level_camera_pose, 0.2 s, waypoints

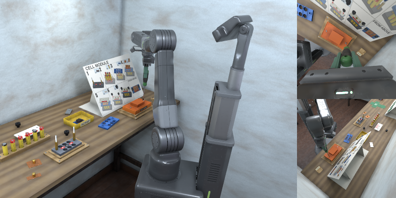R 27 557 1573, -1 100 0, -6 0 100, 31. Base. Camera 1587, 3 41 91, 100 -8 0
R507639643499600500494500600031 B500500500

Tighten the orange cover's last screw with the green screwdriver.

R507640643500600501511499599022
